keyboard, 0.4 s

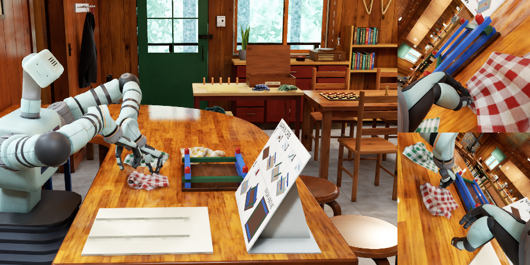R -233 515 1591, 0 100 0, 84 0 55, 30, tips 12 18 104, 18 61 105, 3 61 105. L -167 611 1802, 0 100 0, -98 0 -19, 0, tips 11 -35 104, 18 -43 106, 2 -40 104. Base. Camera 1626, 0 24 97, 100 0 0

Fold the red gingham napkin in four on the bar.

L> r22 w1
